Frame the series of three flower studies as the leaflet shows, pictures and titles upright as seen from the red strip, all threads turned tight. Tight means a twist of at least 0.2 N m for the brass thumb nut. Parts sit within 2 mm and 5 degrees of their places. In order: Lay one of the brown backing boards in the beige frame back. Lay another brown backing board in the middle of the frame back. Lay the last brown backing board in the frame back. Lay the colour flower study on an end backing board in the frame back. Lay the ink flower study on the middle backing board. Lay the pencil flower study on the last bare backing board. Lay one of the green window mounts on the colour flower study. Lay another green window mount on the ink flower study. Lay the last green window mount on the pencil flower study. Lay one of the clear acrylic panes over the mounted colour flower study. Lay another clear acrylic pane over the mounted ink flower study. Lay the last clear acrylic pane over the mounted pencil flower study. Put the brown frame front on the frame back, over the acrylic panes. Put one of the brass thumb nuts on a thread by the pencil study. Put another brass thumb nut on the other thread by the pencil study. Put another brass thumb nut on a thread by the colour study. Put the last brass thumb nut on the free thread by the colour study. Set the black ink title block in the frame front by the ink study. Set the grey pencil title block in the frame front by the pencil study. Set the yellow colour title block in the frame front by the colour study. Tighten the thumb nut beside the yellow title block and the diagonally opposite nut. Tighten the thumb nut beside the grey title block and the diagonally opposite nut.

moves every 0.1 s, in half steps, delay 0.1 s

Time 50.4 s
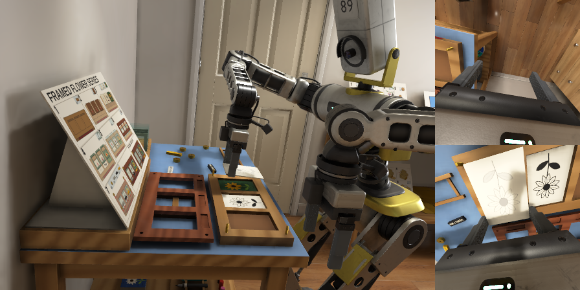C516 R515583467492600500512501401084e516511538 L552577373500600500510500401098e623518363

R507498395499500503500e517508400
R507498395499500503500
R507496395499502504500
R506498398
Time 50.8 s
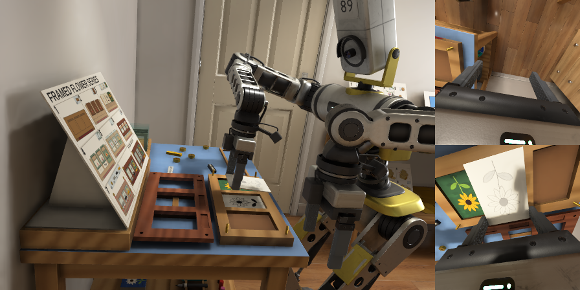C516 R517582442490599499512500401084e521514510 L552577373500600500510500401098e623518363

R507506400499500503500
R506518410497500503500
R503534443
R499546475499500503500
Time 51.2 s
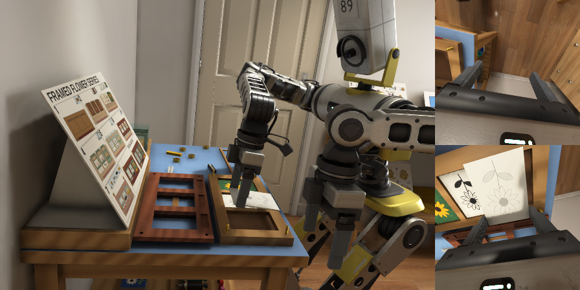C516 R519584422488599499511500401084e530520493 L552577372500600500510500401098e623518363

R496532493
R497512499
hold
hold
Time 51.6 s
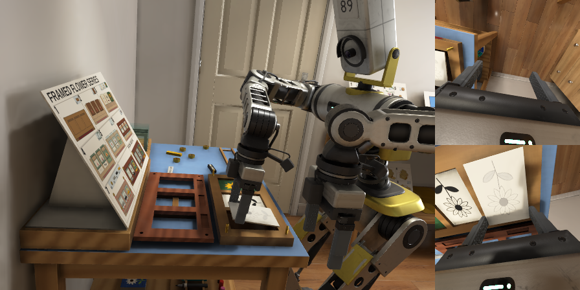C516 R519590420488599498511500401084e531523492 L552577373500600500510500401098e623518363

R495502504506500500500
R495504504513500500500
R498510501511502501500
R498510501
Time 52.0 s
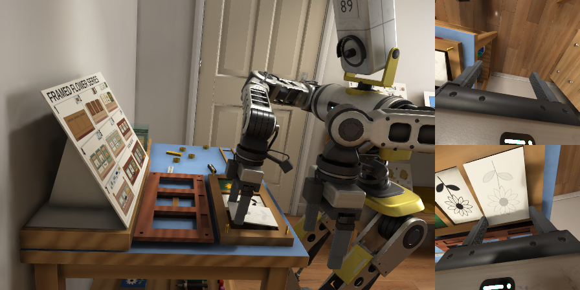C516 R518591421488599504511505401084e533525489 L552577373500600500510500401098e624518363

R497508499
R499504496498498501500
R501508497494498500500
R502510499489498499500
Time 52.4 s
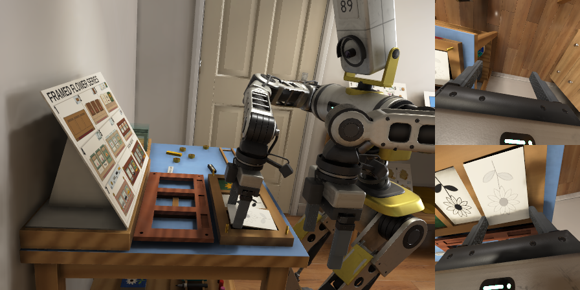C516 R518592420487599504511506401084e534525489 L552577373500600500510500401098e623518363

R503510501491500499500
R504506501
hold
hold
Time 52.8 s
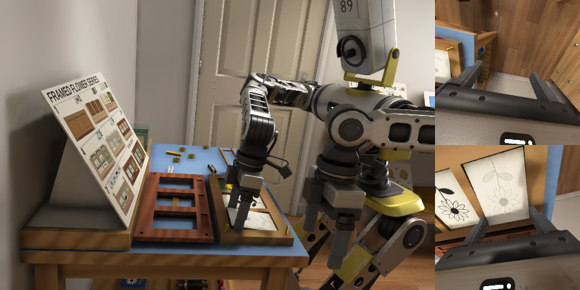C516 R519594420487599499511500401084e531525492 L552577373500600500510500401098e624518363

R501500502500500500510
R501500502500500500508
R500496500
R500474500
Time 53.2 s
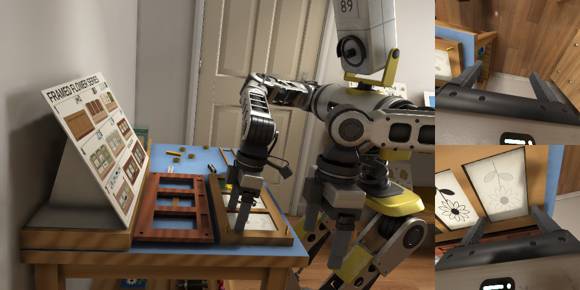C516 R519594421487599499511500401092e531525492 L552577373500600500510500401098e624518363

R499448503500500500496
R489430518499500503500
R476428537499498504494
R457448564498498507500
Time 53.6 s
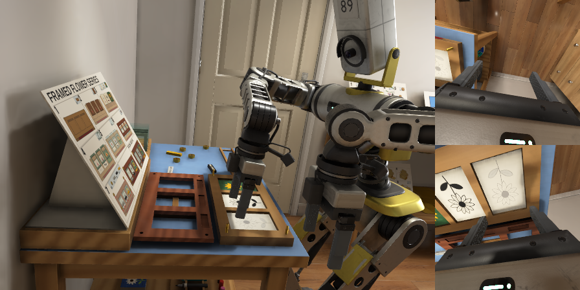C516 R517583423486599498511500401082e528517497 L552577372500600500510500401098e623518363

R444474584499500511494
R437490595499500511500e462468593
R437492593499498511493
R437492593500498513500
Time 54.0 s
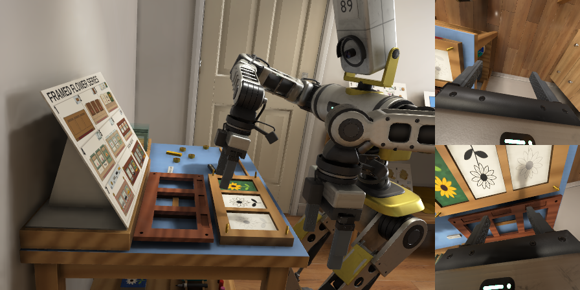C516 R507577438480598497512499401076e522512511 L552577373500600500510500401098e624518363

R439494594500500513493
R439494594499500511500
R437492595499498511493
R437492595500498513500
